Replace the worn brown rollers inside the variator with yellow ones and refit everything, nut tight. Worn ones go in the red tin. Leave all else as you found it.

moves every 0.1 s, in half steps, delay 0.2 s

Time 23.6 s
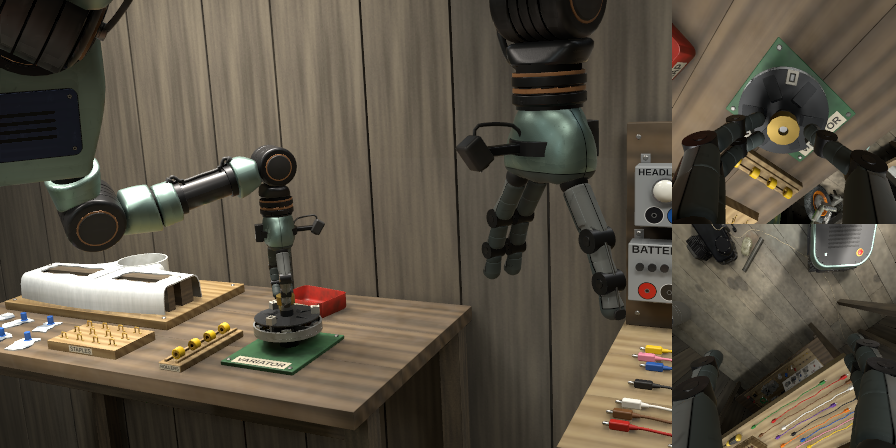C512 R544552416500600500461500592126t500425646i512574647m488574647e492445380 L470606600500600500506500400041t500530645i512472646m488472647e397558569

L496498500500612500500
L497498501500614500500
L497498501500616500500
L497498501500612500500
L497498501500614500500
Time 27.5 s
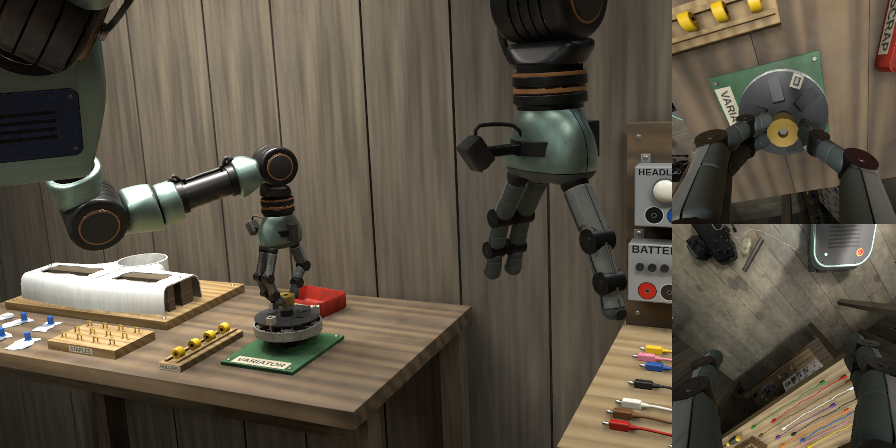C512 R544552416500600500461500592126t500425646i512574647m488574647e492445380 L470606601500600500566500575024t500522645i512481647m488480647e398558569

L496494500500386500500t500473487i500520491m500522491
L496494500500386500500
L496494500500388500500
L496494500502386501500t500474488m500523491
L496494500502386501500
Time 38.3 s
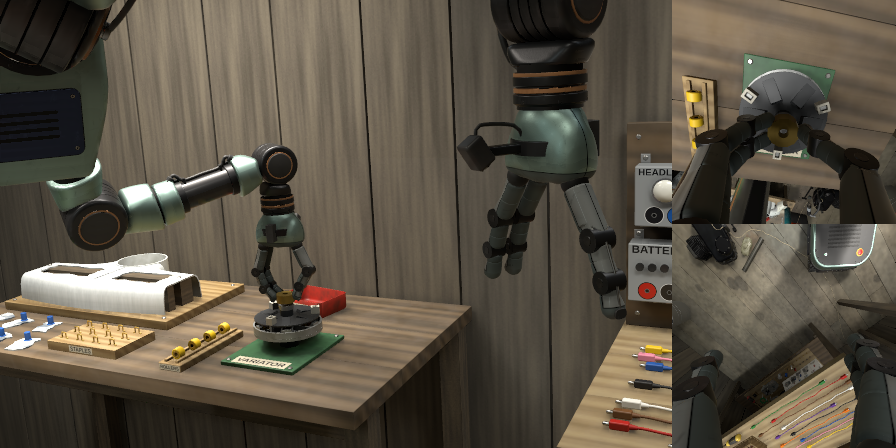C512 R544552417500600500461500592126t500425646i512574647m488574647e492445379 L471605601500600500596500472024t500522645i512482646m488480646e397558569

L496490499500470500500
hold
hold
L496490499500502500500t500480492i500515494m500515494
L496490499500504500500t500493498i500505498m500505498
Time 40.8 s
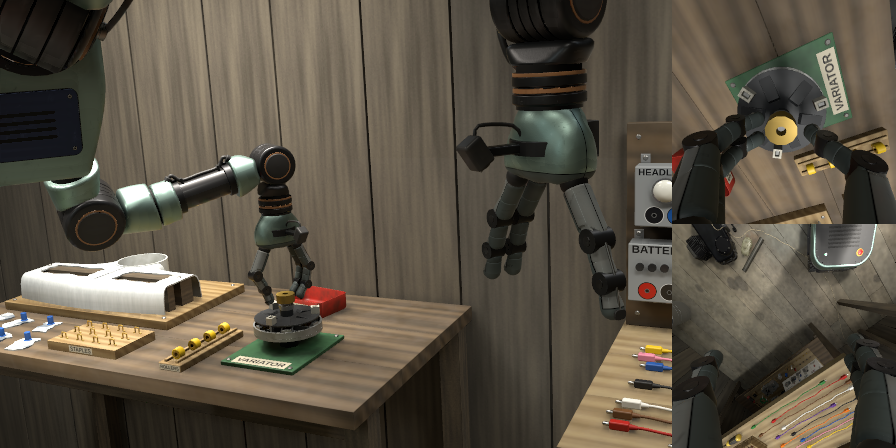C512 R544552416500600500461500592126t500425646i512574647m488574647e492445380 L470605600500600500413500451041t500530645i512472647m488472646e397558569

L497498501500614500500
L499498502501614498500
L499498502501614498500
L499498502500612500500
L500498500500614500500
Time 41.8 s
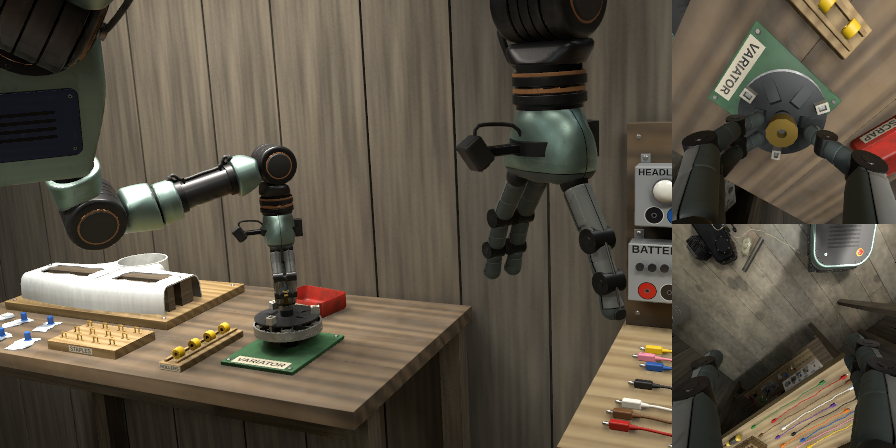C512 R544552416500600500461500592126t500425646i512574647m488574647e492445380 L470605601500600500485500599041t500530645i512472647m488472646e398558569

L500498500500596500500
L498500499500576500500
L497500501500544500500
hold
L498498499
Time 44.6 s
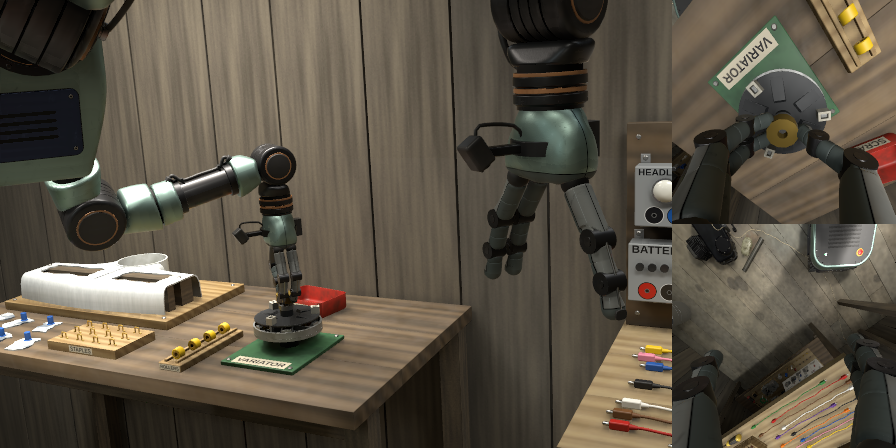C512 R544552416500600500461500592126t500425646i512574647m488574647e492445380 L470605601500600500456500590024t500521645i512481646m488480646e397558569

L496494500500386500500
L496494500500386500500
L496494500500386500500
L496494500500388500500
L495494502500384500500
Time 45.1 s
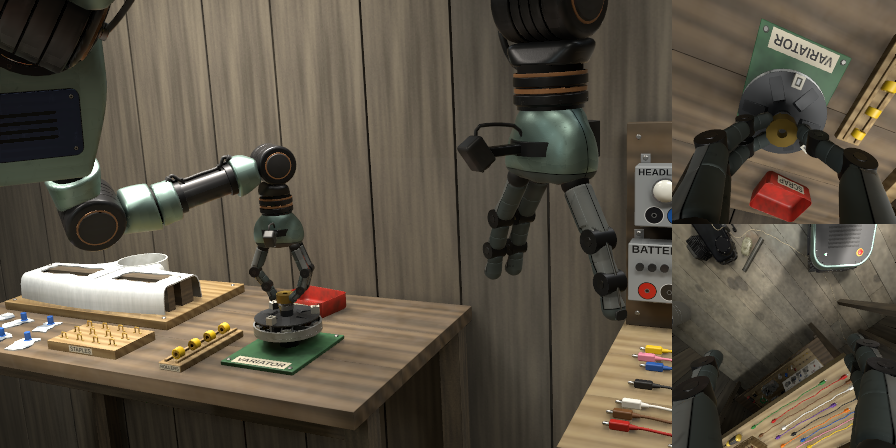C512 R544552416500600500461500592126t500425646i512574647m488574647e492445380 L470605600500600500400500509024t500520645i512481646m488479646e397558569

L495494502500388500500
L495494502500384500500
L495494502500386500500
L495492502499386502500
L495492502499386502500
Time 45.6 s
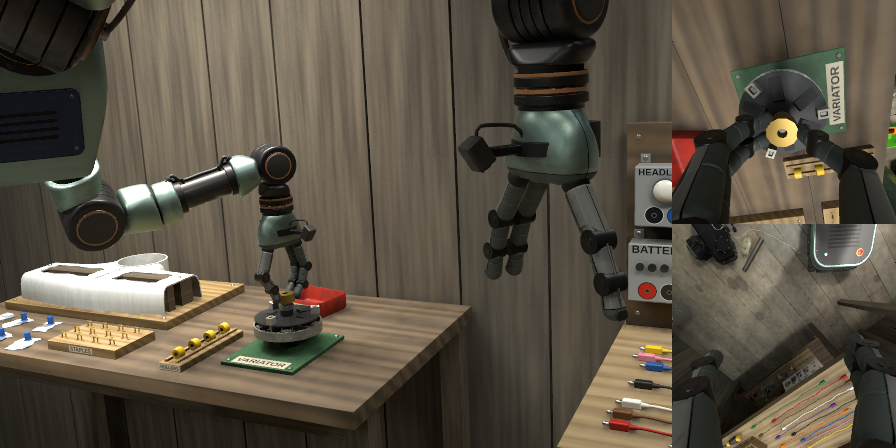C512 R544552416500600500461500592126t500425646i512574647m488574647e492445380 L470605600501600500432500427024t500520645i512481646m488479646e397558569

L495494502500388500500
L494492500500386500500
L494492500500384500500
L496492500500386500500
L494492500500386500500
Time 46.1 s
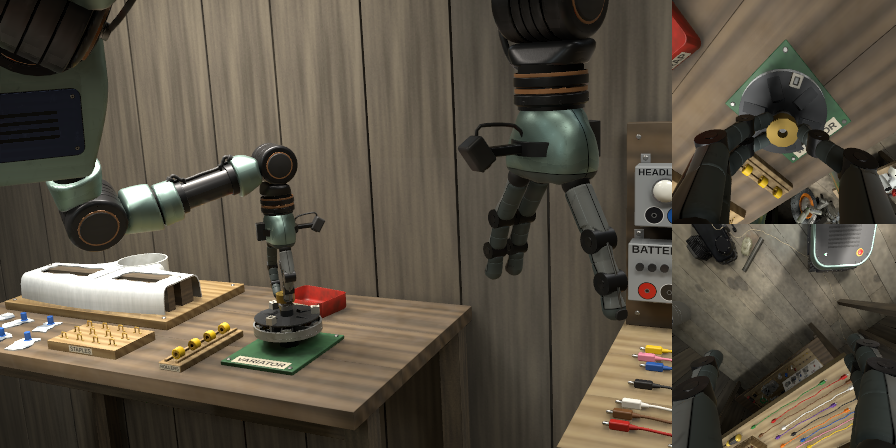C512 R544552416500600500461500592126t500425646i512574647m488574647e492445380 L471605600501600500537500407024t500521645i512481646m488480646e397558569

L494492500498386499500
L496496500498390499500
L496498500499404502500
L496500500499426502500
L496500500500456500500
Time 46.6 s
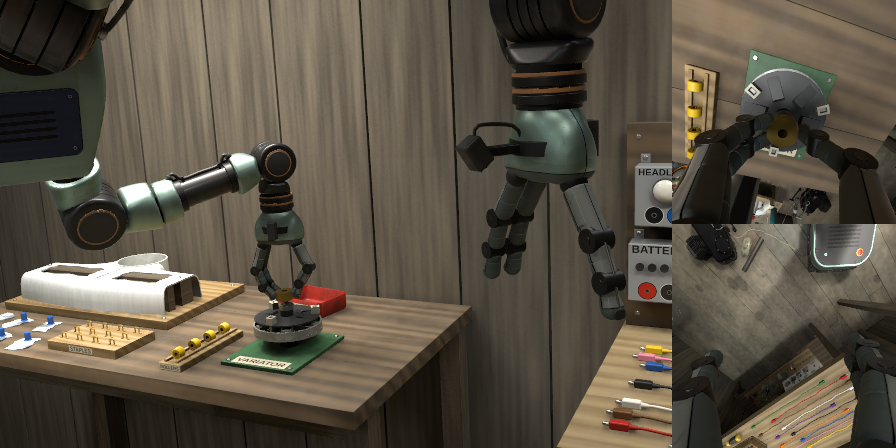C512 R544552416500600500461500592126t500425646i512574647m488574647e492445380 L471604601501600500598499482023t500521645i512481646m488480646e397558569

hold
hold
hold
L498494499
L498488499
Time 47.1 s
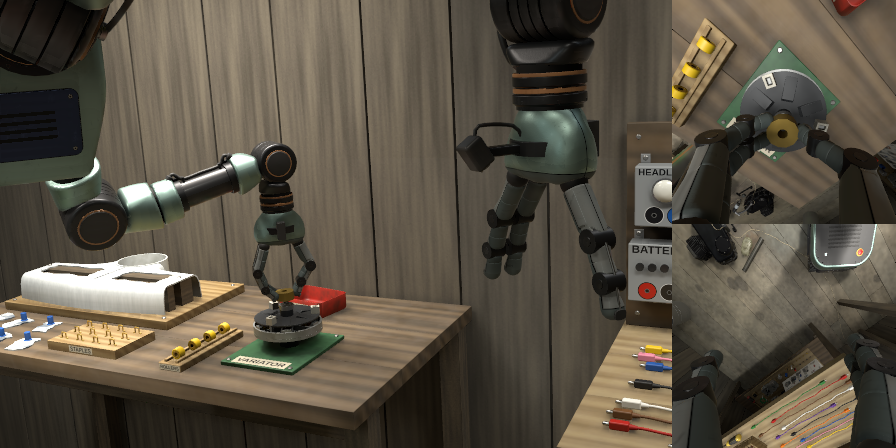C512 R544552416500600500461500592126t500425646i512574647m488574647e492445380 L471604601501600501598499517023t500521645i512481646m488480646e397558569

L499482497500502500500
L504478495500506500500
L522480487498516499500
L541486477500528500500
L561500464500542500500
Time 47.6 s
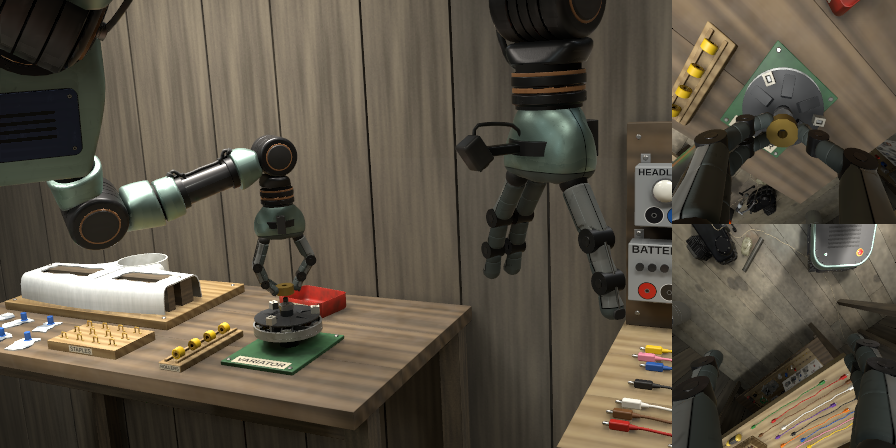C512 R544552416500600500461500592126t500425646i512574647m488574647e492445380 L471602600500600501599500516023t500521645i512481646m488480646e398557570

L576516455500552500500
L578534453500552500500
L572552459500550500500
L556568468501540498500
L539578477501530498500
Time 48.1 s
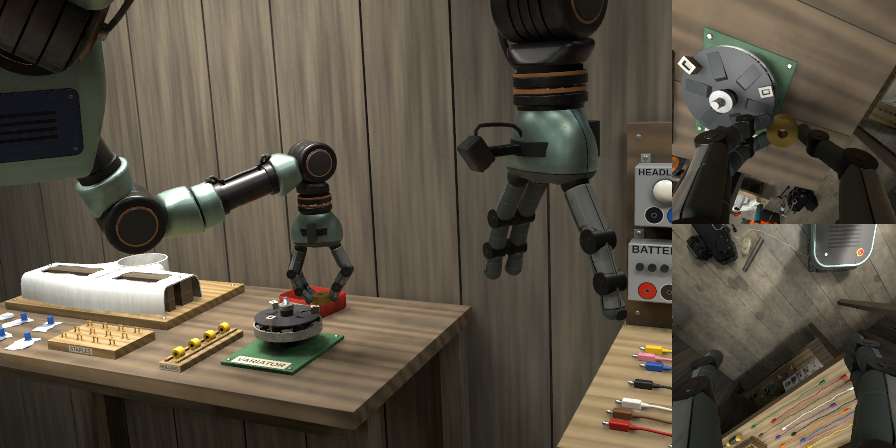C512 R544552416500600500461500592126t500425646i512574647m488574647e492445380 L487604591500600500598500478023t500521645i512481646m488480646e416559559

L526578482501520498500t500475489i500522491
L516562491501512498500
L509544495501508498500
L503528499
L497514501
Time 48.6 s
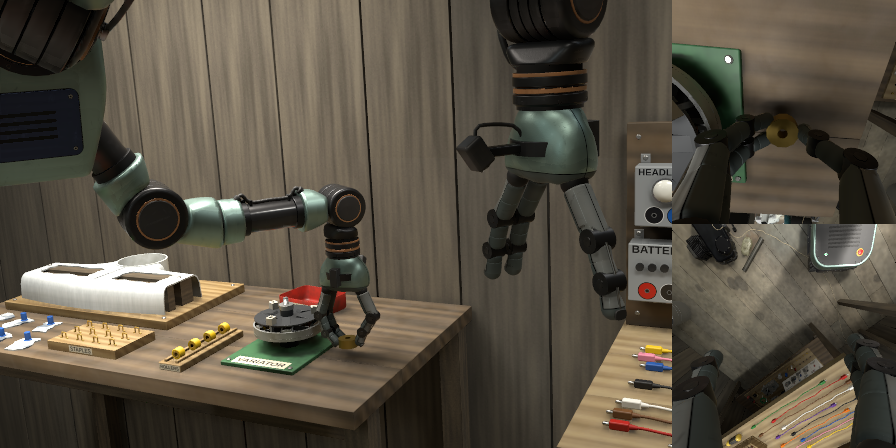C512 R544552416500600500461500592126t500425646i512574647m488574647e492445380 L498623585500600500589500455023t500521645i512481646m488480646e426556552

L496508500
hold
hold
hold
L497498501500502500500t500481492i500517493m500516494
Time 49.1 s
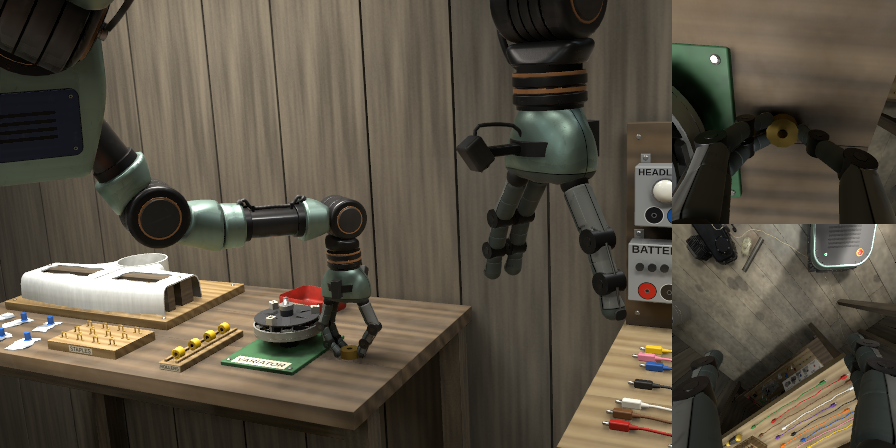C512 R544552416500600500461500592126t500425646i512574647m488574647e492445380 L499628585500600500588500453023t500521645i512481646m488480646e427556552

Lt500493498i500506498m500505499
L497498501500504500500t500501500i500499500m500499500
L497496501t500502500i500498500m500498500
L498488499t500502500i500497500m500497500
L498478499500498500500t500503500i500496500m500496500
L498474499500496500500t500509500i500490500m500492500
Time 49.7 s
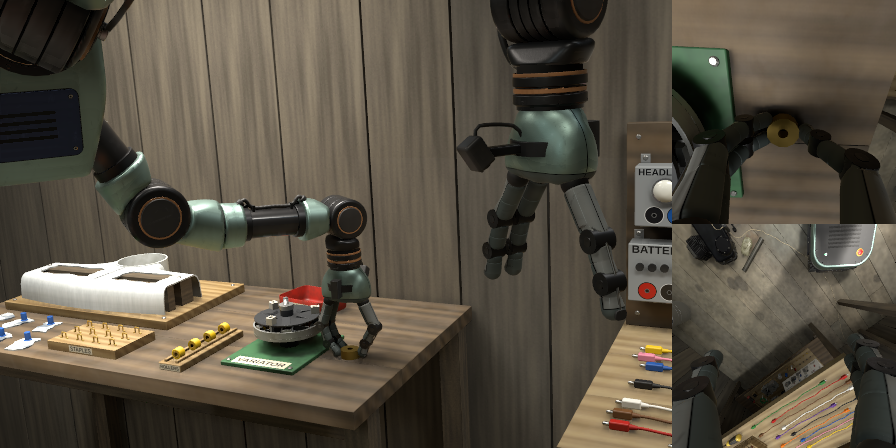C512 R544552416500600500461500592126t500425646i512574647m488574647e492445380 L499628585500600500587500451028t500523645i512479647m488478647e427556552

L497476501t500507500
L497486501500498500500t500505500i500494500
hold
hold
hold
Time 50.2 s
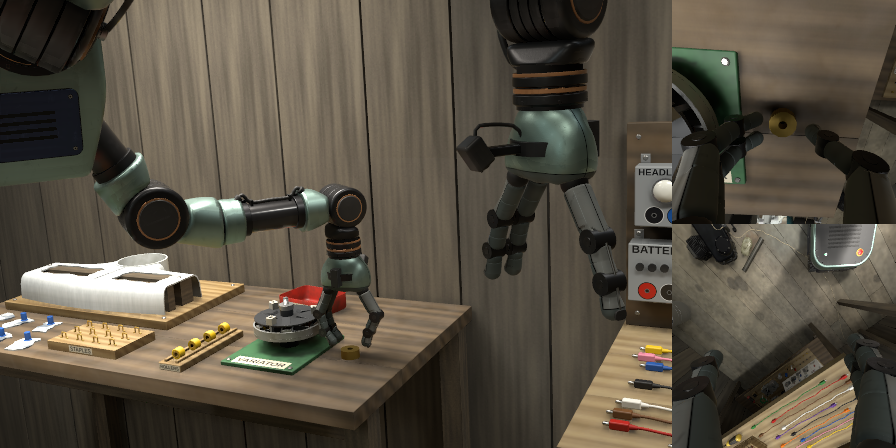C512 R544552416500600500461500592126t500425646i512574647m488574647e492445380 L499623585500600500588500453045t500531645i512470647m488470647e426556552

L494488504500504500500t500492500i500509500m500509500
L488476508500510500500t500488500i500512500m500512500
L481460516500520500500t500488500i500512500m500512500
L473446524498530499500t500493498i500506498m500506498
L463438535498542499500t500498500i500503500m500503500
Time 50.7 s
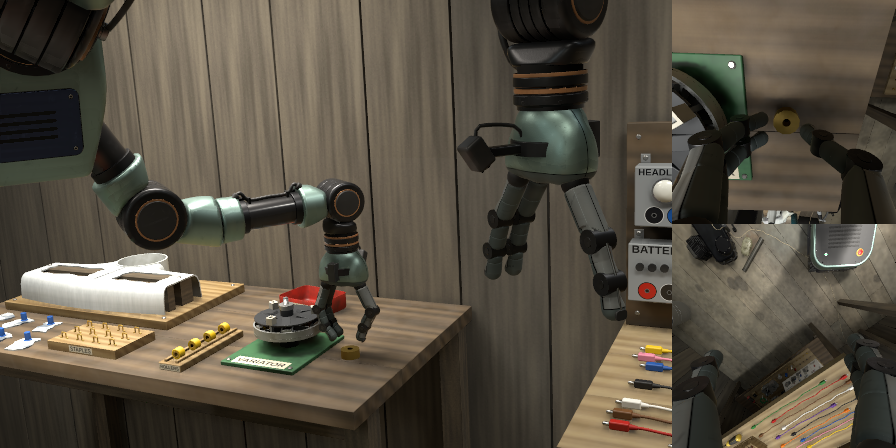C512 R544552416500600500461500592126t500425646i512574647m488574647e492445380 L497620586500600500586500449029t500523645i512478647m488478647e425557553

L453442542500550500500t500493498i500506498m500506498
L452458546500554500500t500485494i500512496m500512496
L453478542500552500500t500499500i500501500m500502500
L462498537500544500500t500506503i500496502m500496502
L473514524500530500500
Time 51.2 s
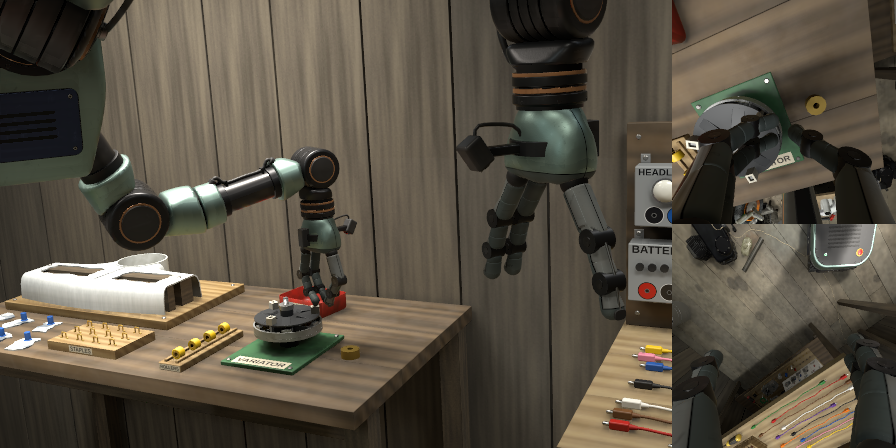C512 R544552416500600500461500592126t500425646i512574647m488574647e492445380 L489607595501600500562500421009t500513643i512487645m488487645e416558560

L484522513500516500500
L494520504
L498514499
L498510499
hold
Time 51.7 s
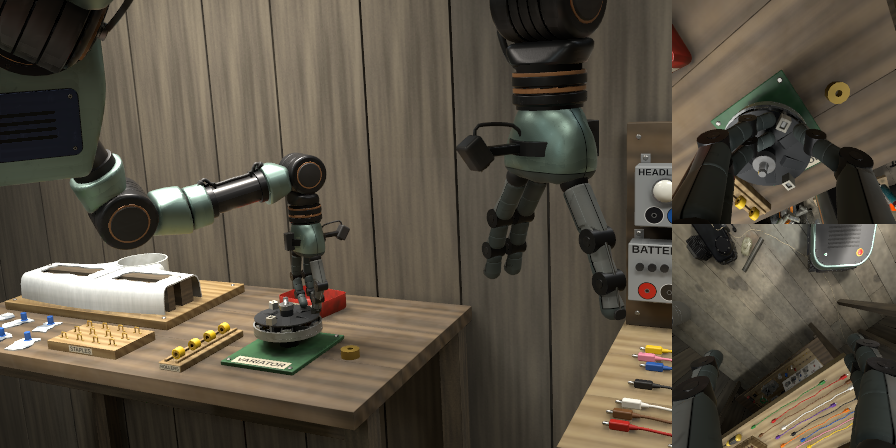C512 R544552416500600500461500592126t500425646i512574647m488574647e492445380 L483611600501600500541500409018t500518646i512483646m488483647e411557565

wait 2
Lt500494500i500505500m500504501
hold
Lt500494500i500505500m500504500
Lt500494500i500505500m500506500
Lt500497500i500502500
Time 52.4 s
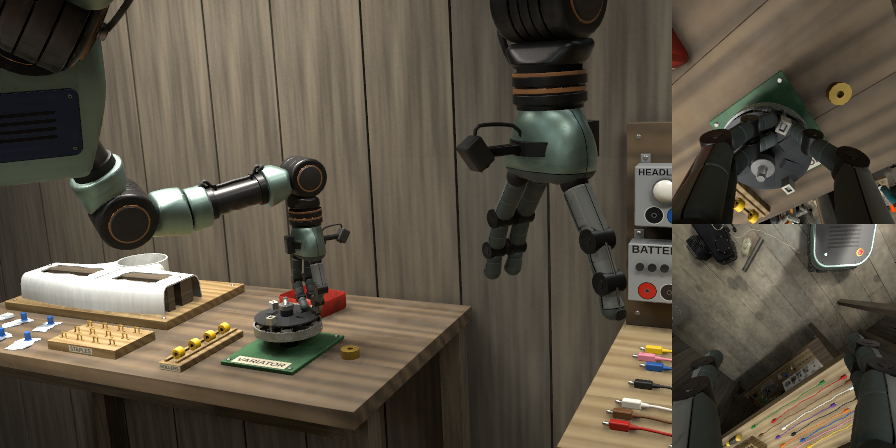C512 R544552416500600500461500592126t500425646i512574647m488574647e492445380 L483612600501600500541500409011t500514646i512486647m488487647e411558564

Lt500500499i500500499m500505500
Lt500497499i500502499m500501499
Lt500494497i500505498m500502498
Lt500491497i500507498m500503498
Li500507498
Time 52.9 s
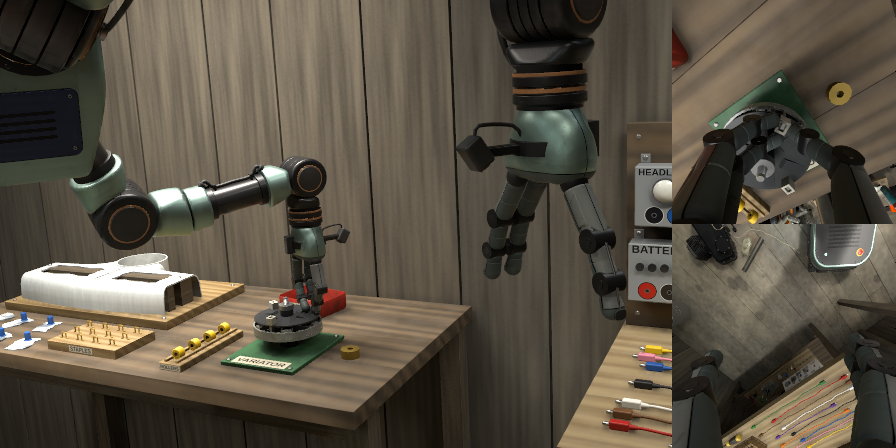C512 R544552416500600500461500592126t500425646i512574647m488574647e492445380 L483612600501600500541500409005t500512646i512487647m488493647e411558564

L497496501
L497492501
L497486501t500496498m500500501
L499478502
L502478494500506500500
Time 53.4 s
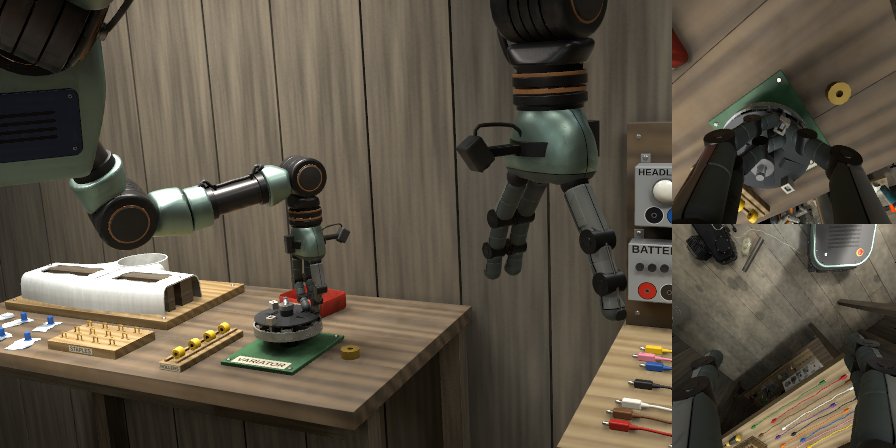C512 R544552416500600500461500592126t500425646i512574647m488574647e492445380 L483611600501600500541500409002t500510645i512487647m488495645e411558564

L508482484500516500500i500506498
L521496469500532500500
L534512451500550500500
L545530436500564500500i500507497m500500499
L552542422500576500500
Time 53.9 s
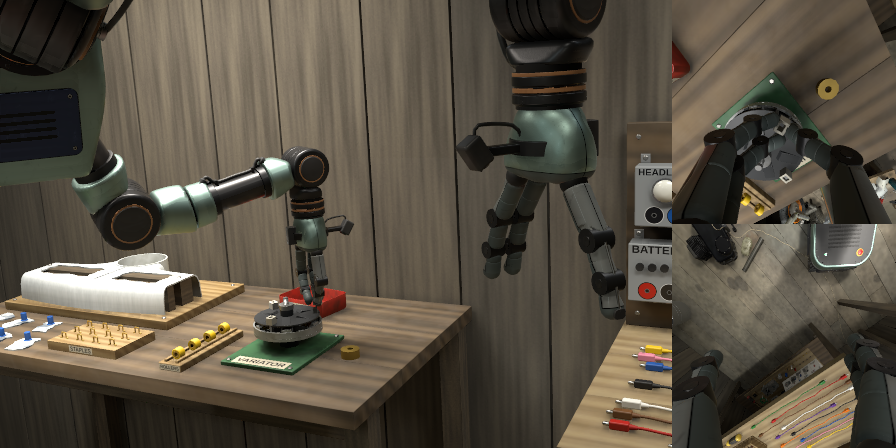C512 R544552416500600500461500592126t500425646i512574647m488574647e492445380 L485607597501600500530500405002t500510645i512487647m488495646e413558563

L554548418500580500500t500495498m500501499
L552548422500578500500i500507498
L543546433500568500500
L532540450501552498500t500494498
L520532471501534498500i500508497
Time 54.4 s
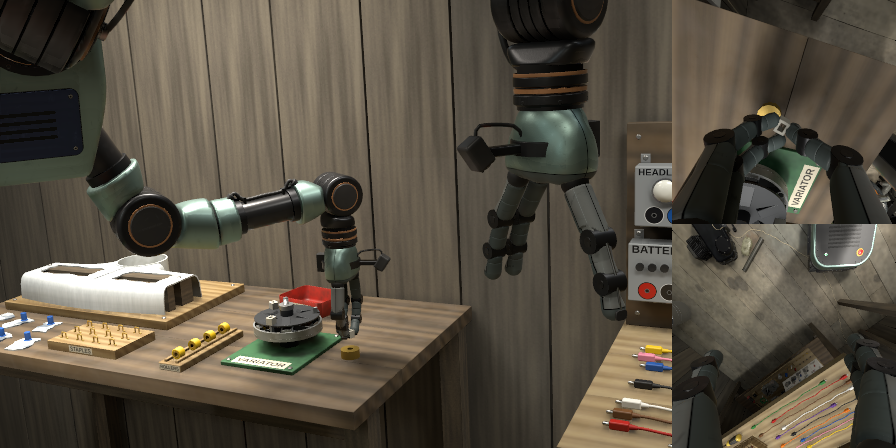C512 R544552416500600500461500592126t500425646i512574647m488574647e492445380 L497617580500600500472500404002t500510645i512488647m488495645e425558547

L508526486
L501516498500504500500
L497512501
hold
hold
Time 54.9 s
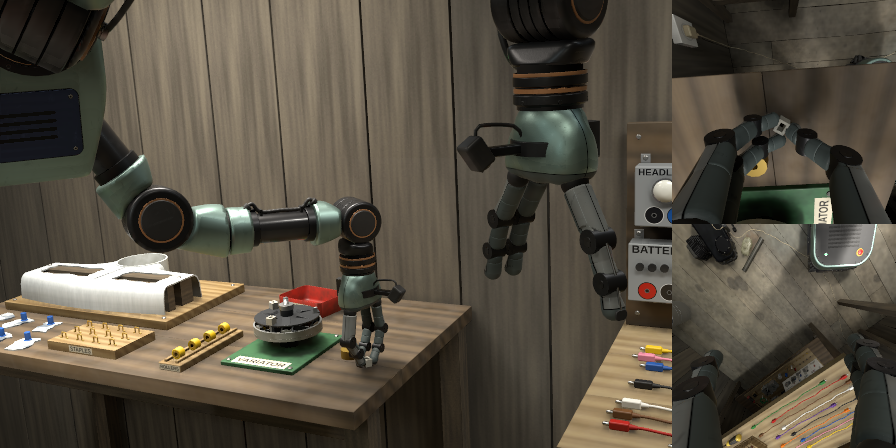C512 R544552416500600500461500592126t500425646i512574647m488574647e492445380 L504626570500600500442500419002t500510645i512487647m488495645e430556543

hold
hold
hold
L496500500
hold
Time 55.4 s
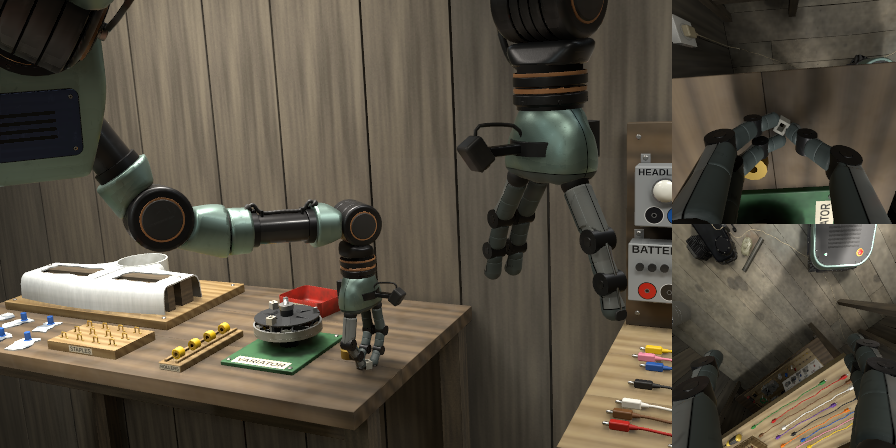C512 R544552416500600500461500592126t500425646i512574647m488574647e492445380 L504628570500600500442500419002t500510645i512487647m488495645e430556543

hold
L497498501
hold
Lt500496499i500507498
L497498501500502500500t500499500i500502500
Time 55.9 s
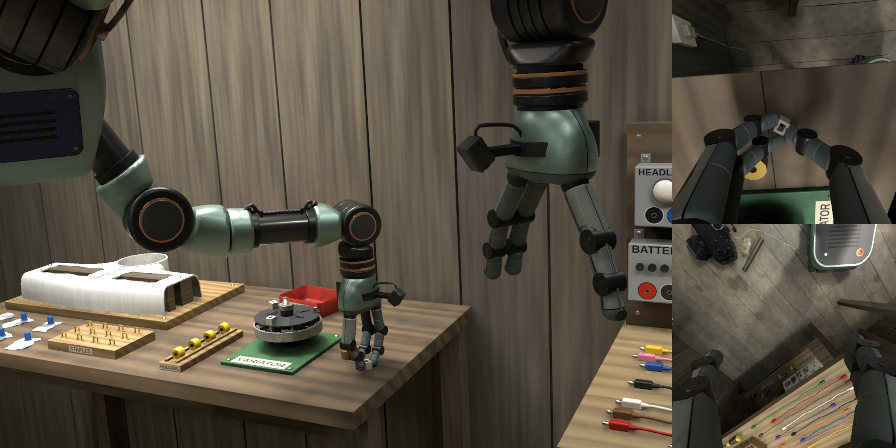C512 R544552416500600500461500592126t500425646i512574647m488574647e492445380 L504628570500600500442500419002t500510645i512487647m488495645e430556543

L497498501500504500500t500501500i500499500m500499500
L497500501500504500500t500502500i500498500m500497500
L497498501500504500500t500503499i500497499m500496500
L497494501t500504499i500496499m500495500
L497490501501498498500t500506500i500495500m500492501
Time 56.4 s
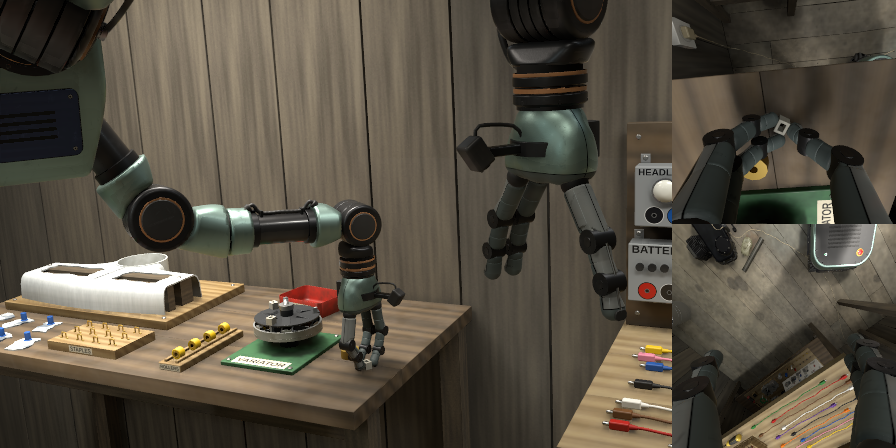C512 R544552416500600500461500592126t500425646i512574647m488574647e492445380 L504628570500600500440500420004t500511646i512486647m488494645e430556543

L497482501t500505500i500498500m500492501
L496472500m500494501
L490464505498504499500i500501500
L477462510498512499500m500498501
L457460522500528500500
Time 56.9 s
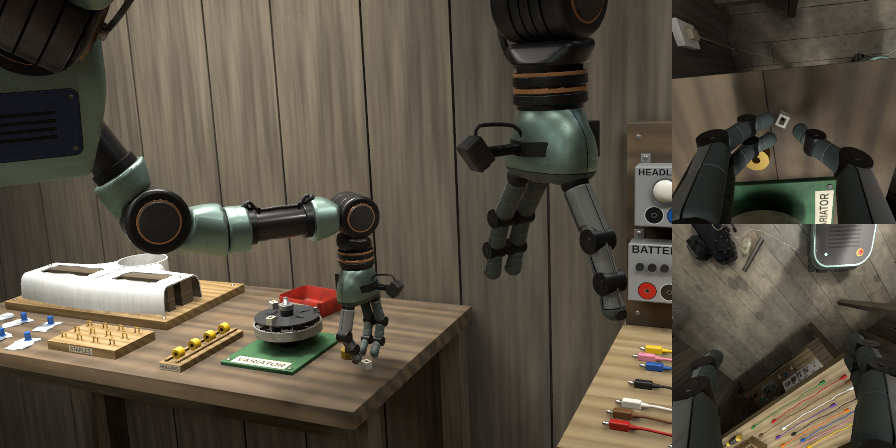C512 R544552416500600500461500592126t500425646i512574647m488574647e492445380 L503623571500600501440501420018t500518645i512482647m488484646e429557542

L440460528500544500500
L421460538499558502500
L407462545499566502500
L402464547500570500500
L404468546500572500500
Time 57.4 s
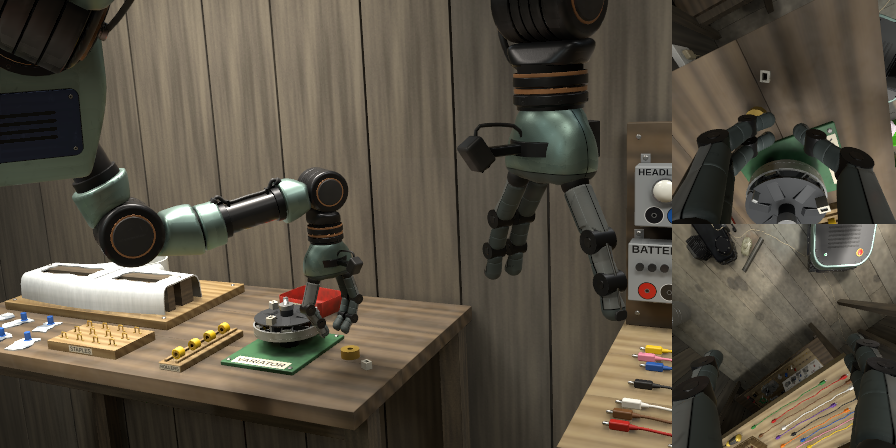C512 R544552416500600500461500592126t500425646i512574647m488574647e492445380 L489613577500600500416500446019t500518645i512483647m488483647e418561545

L412476543499566502500
L423486536499556502500
L444500527500542500500
L462510520500528500500
L479518509500514500500
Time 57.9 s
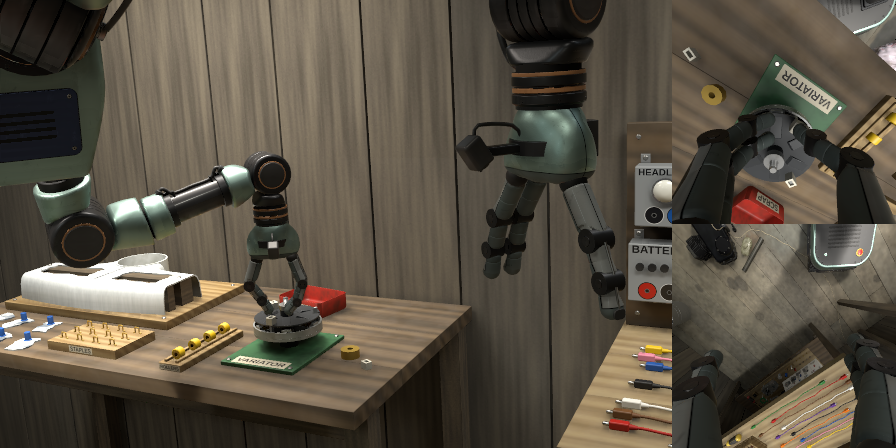C512 R544552416500600500461500592126t500425646i512574647m488574647e492445380 L467607588500600500400500501019t500518645i512483647m488483647e395562559

L490520503
L498516499
L498510499
L500502500500500500500
hold
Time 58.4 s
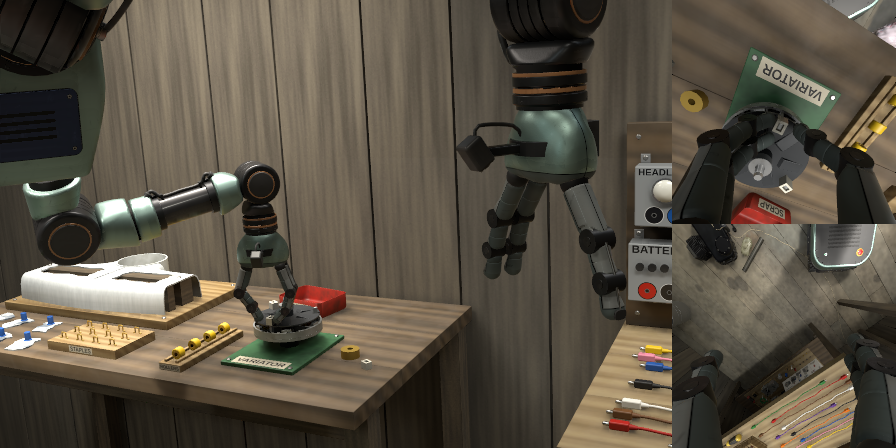C512 R544552416500600500461500592126t500425646i512574647m488574647e492445380 L463611590500600500400500510019t500518645i512483647m488483647e389561562

hold
L497500501m500499500
Lt500496500i500505500m500504500
Lt500495500m500505500
Li500506500m500505500
Lt500495500i500501500m500505500
Lt500495500m500505500
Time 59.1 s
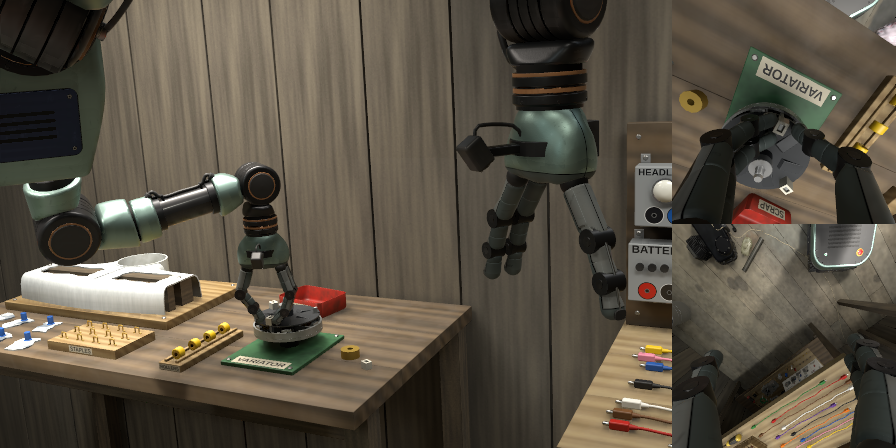C512 R544552416500600500461500592126t500425646i512574647m488574647e492445380 L464612590500600500400500510013t500515645i512486647m488486647e389561561

Lt500495500m500505500
Lt500499500m500505500
Lt500498499i500504498m500501499
Lt500496498i500507498m500503498
Li500506498m500501498
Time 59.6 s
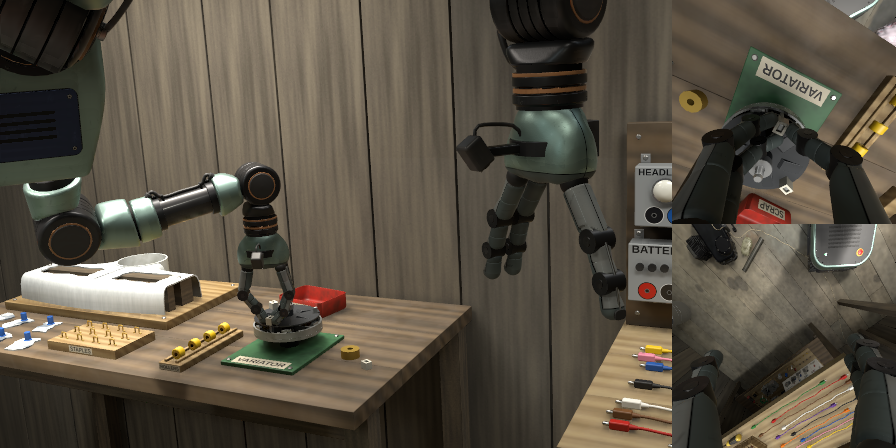C512 R544552416500600500461500592126t500425646i512574647m488574647e492445380 L463612590500600500400500510004t500510646i512485647m488493647e389561561

L498498499m500502499
L498494499m500501500
L498490499t500496498i500506498
L497484501
L496478499500502500500
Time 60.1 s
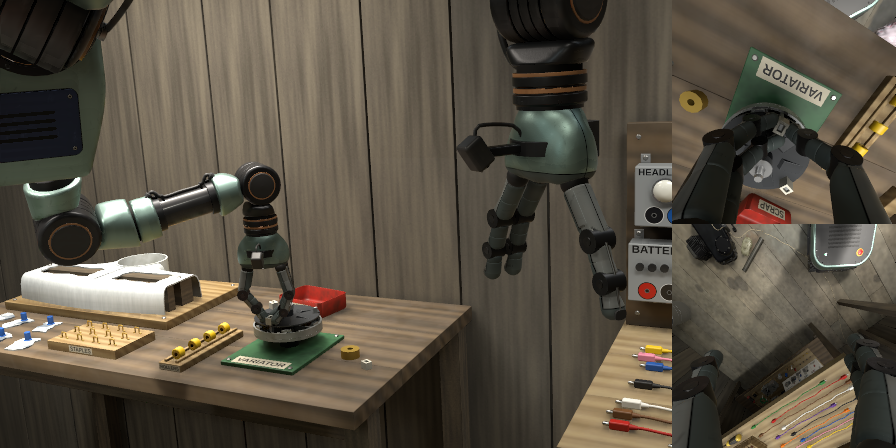C512 R544552416500600500461500592126t500425646i512574647m488574647e492445380 L464612590500600500400500510003t500510645i512487647m488494646e389561561

L494478493500510500500
L490486483500520500500
L482502469500538500500
L474520456500556500500
L467538442500574500500
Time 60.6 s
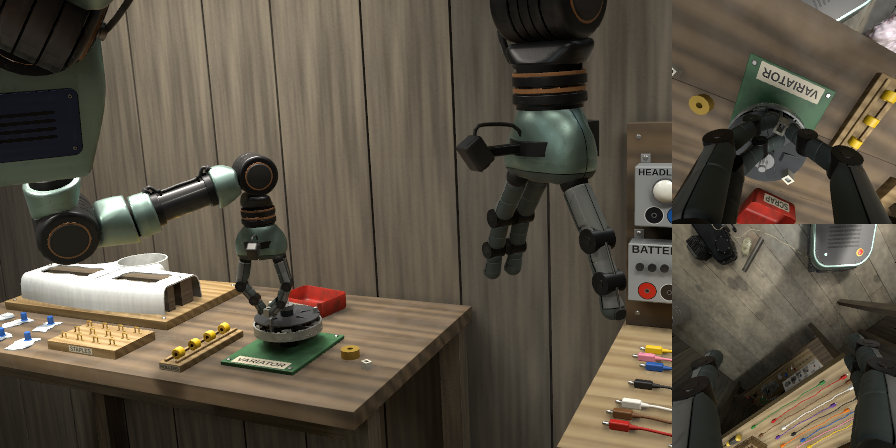C512 R544552416500600500461500592126t500425646i512574647m488574647e492445380 L463608589500600500401500515002t500510645i512487647m488494646e388561562

L462548433500584500500
L464552434500582500500
L468550440500576500500t500495498i500507498
L475544454500560500500
L482538469500542500500t500494498
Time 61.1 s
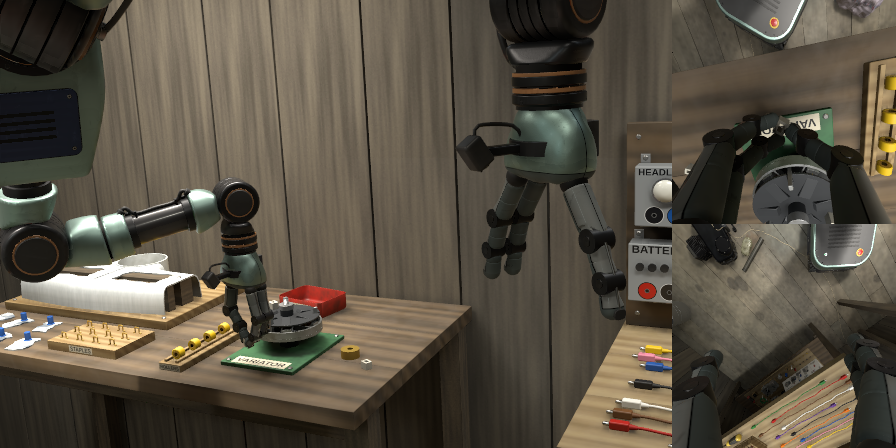C512 R544552416500600500461500592126t500425646i512574647m488574647e492445380 L455617574500600500431500572002t500510645i512487647m488494646e380564547

L490530483500524500500m500502499
L494522493i500507497
L496514500500502500500t500495498
L497508501
hold
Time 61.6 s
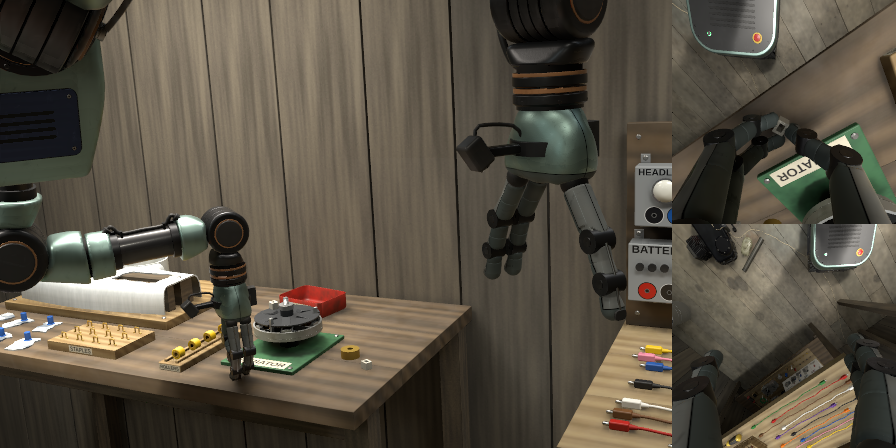C512 R544552416500600500461500592126t500425646i512574647m488574647e492445380 L451627566500600500459500591002t500509645i512487647m488494646e377565537

hold
hold
L497498501500502500500t500497499i500504499m500501500
Lt500501500i500501500m500501500
L497500501500504500500t500502500i500499500m500498500
Lt500503500i500497500m500497500
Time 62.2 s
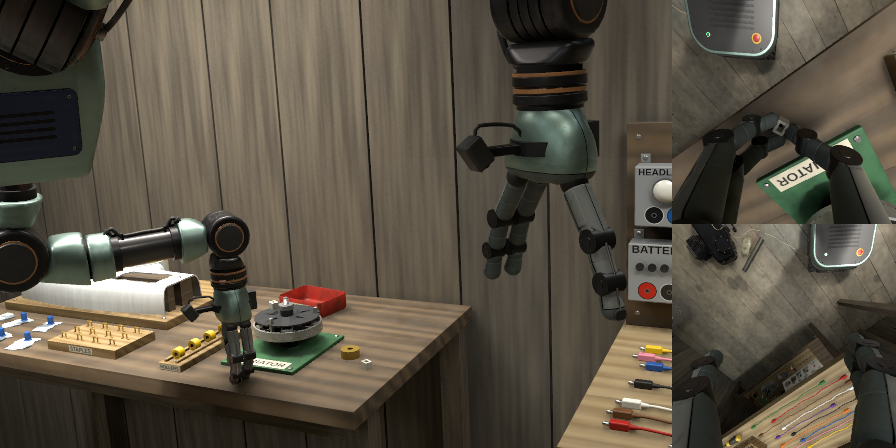C512 R544552416500600500461500592126t500425646i512574647m488574647e492445380 L451628566500600500460500591002t500509645i512486647m488494646e377565537

L498494499t500503500i500496500m500495500
L498488499t500506500i500494500m500491501
L497480501498498499500i500497499
L497472503t500504500i500500499m500494500
L502464512500504500500m500497500
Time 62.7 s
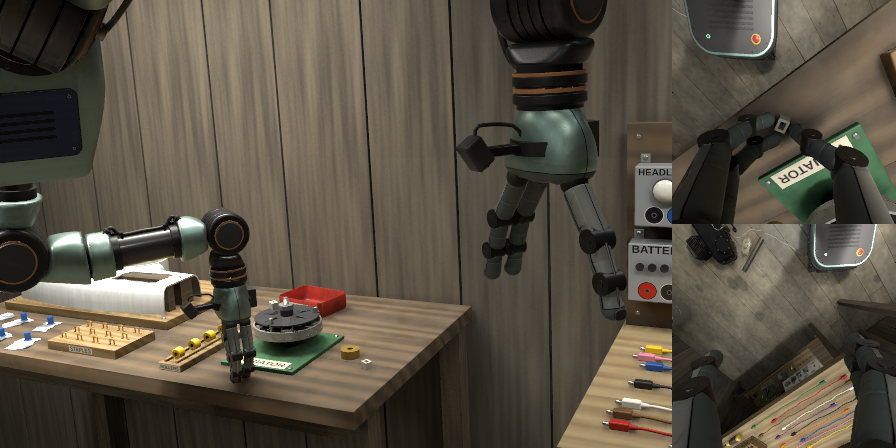C512 R544552416500600500461500592126t500425646i512574647m488574647e492445380 L451626566500600500461500592014t500515645i512481647m488488646e377565537

L506458524500514500500m500498500
L512454546500528500500i500501500
L517452567500542500500
L522452586500556500500
L524456598500564500500
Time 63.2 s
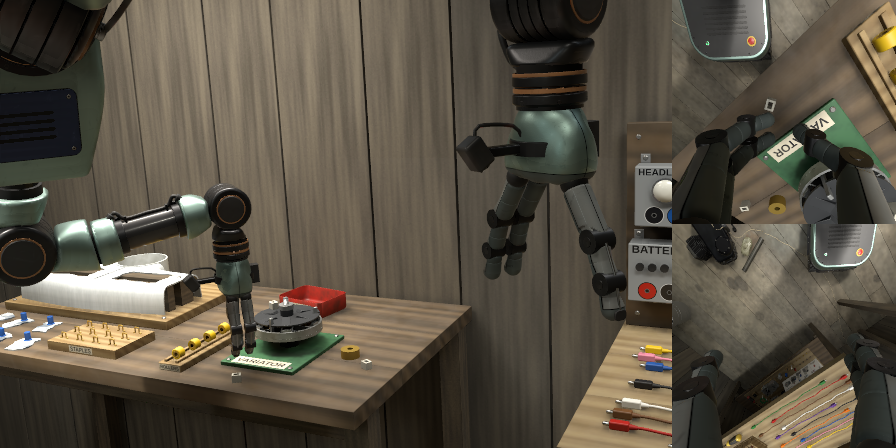C512 R544552416500600500461500592126t500425646i512574647m488574647e492445380 L452617571500600500470500595018t500518645i512482646m488483646e378564544

L528462603500568500500
L528472603500568500500
L528484599501566498500
L522496586501558498500
L517506565501544498500
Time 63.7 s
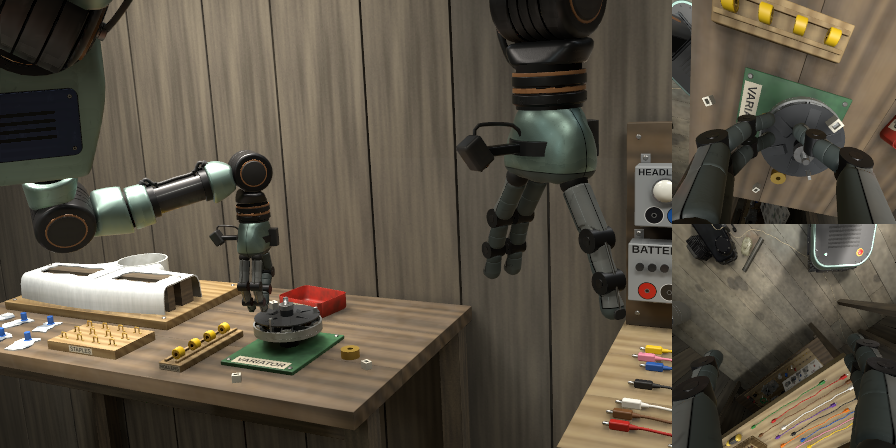C512 R544552416500600500461500592126t500425646i512574647m488574647e492445380 L460607596499600500526500597018t500518645i512482646m488483646e386558569

L511512543500530500500
L505518521502516501500
L500520506
L498516499
L496510499501500498500
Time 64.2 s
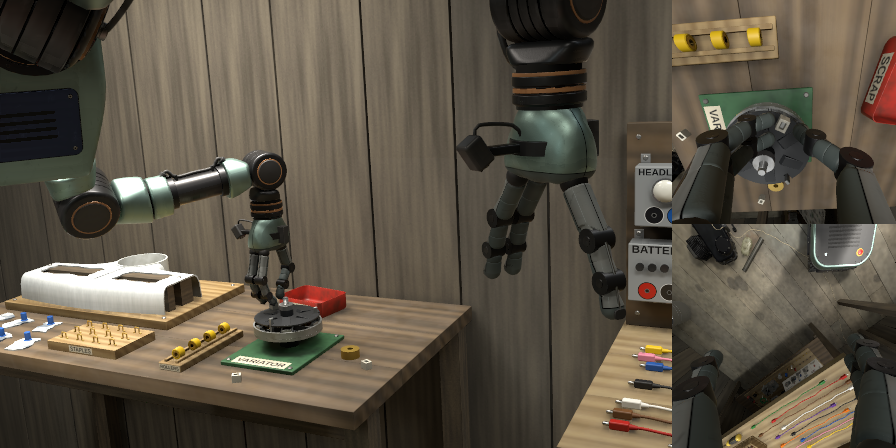C512 R544552416500600500461500592126t500425646i512574647m488574647e492445380 L464610612499600500558501581018t500518645i512482646m488483646e393554576

hold
L498500499
hold
Lm500498501
hold
hold
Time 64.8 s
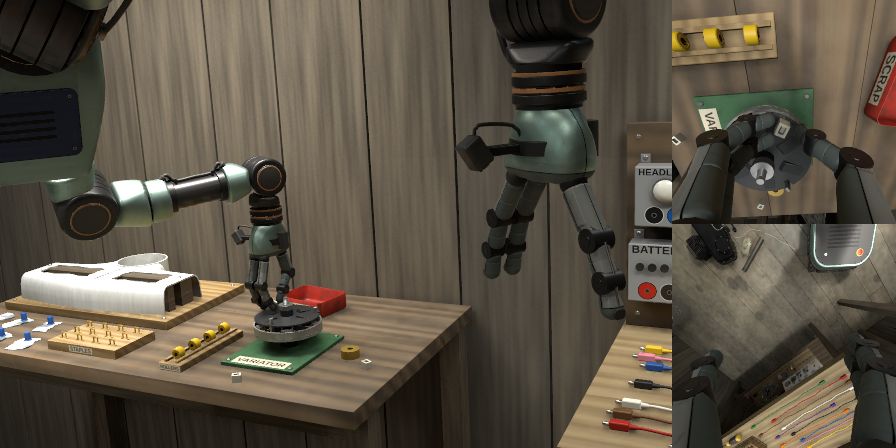C512 R544552416500600500461500592126t500425646i512574647m488574647e492445380 L464612612500600500558500581018t500518645i512482646m488484646e393554575

Lt500495500i500505500m500504501
hold
Lt500495500i500505500m500505500
Lt500495500i500505500m500506499
Lt500495500i500505500m500506500
Lt500501500i500501500m500505500
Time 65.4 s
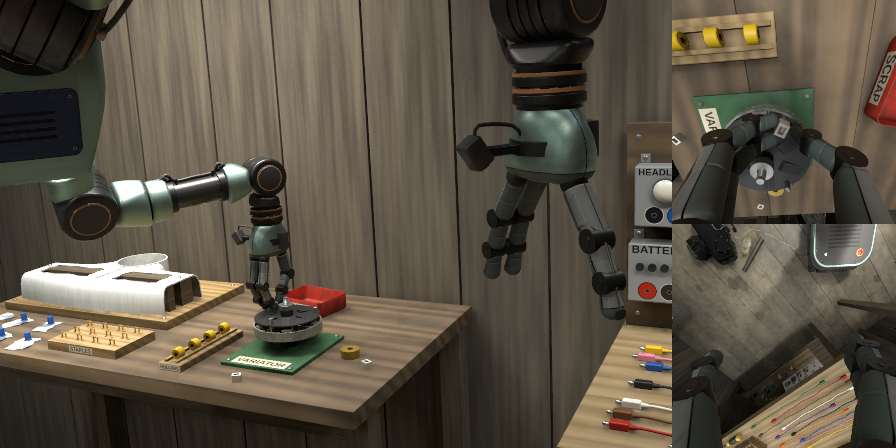C512 R544552416500600500461500592126t500425646i512574647m488574647e492445380 L464612612500600500558500581011t500514645i512486647m488487647e393554575

Lt500501500m500506500
Lt500495498i500504499m500502499
Lt500490497i500506498m500502498
Lt500492498m500502498
L498496499t500495498m500503498
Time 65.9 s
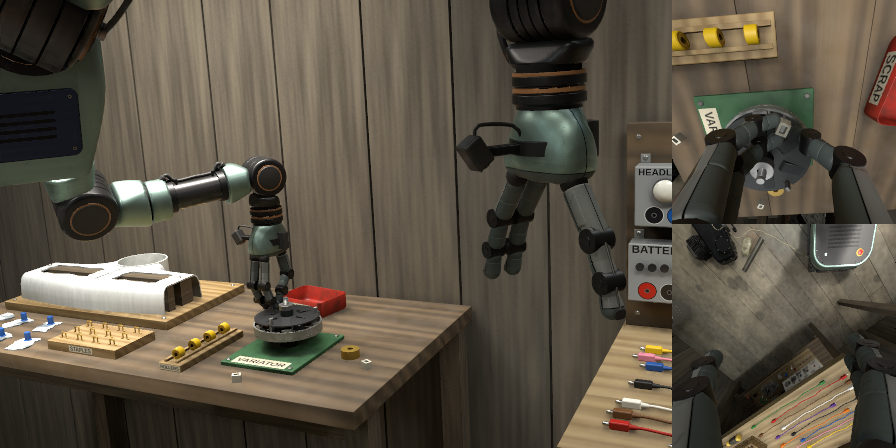C512 R544552416500600500461500592126t500425646i512574647m488574647e492445380 L464612612500600500558500581006t500513646i512489647m488493647e393554575

L498494499
L498488499
L498480499
L493476502
L483478506
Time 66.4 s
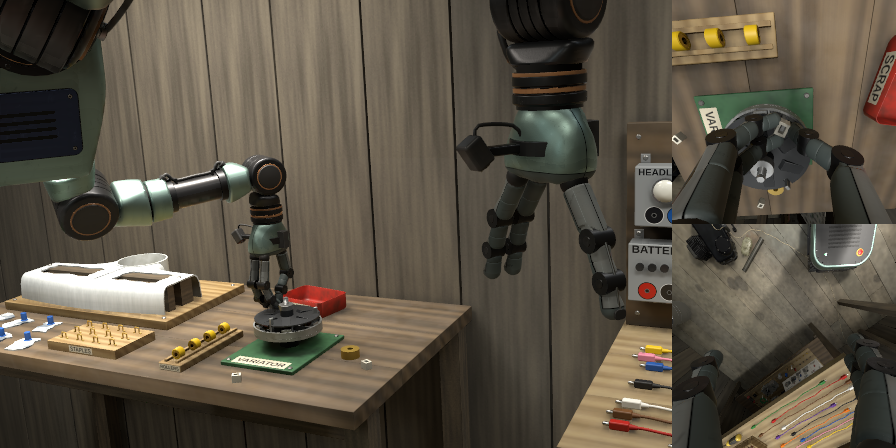C512 R544552416500600500461500592126t500425646i512574647m488574647e492445380 L464611612500600500558500581004t500511646i512489647m488493646e393554576

L465490512
L446504517
L428518525
L412532532t500495498m500501500
L405538534
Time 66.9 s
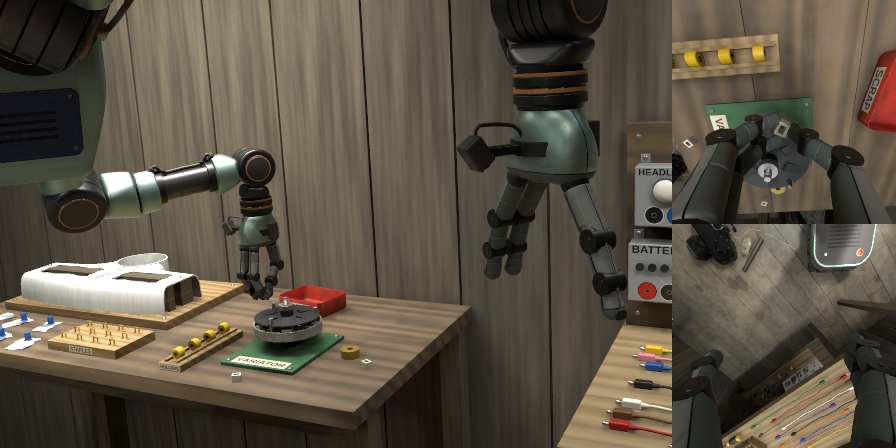C512 R544552416500600500461500592126t500425646i512574647m488574647e492445380 L458608614500600500558500581004t500511646i512489647m488493646e386551580

L403542535
L408540532
L413540530
L428536525
L443534519
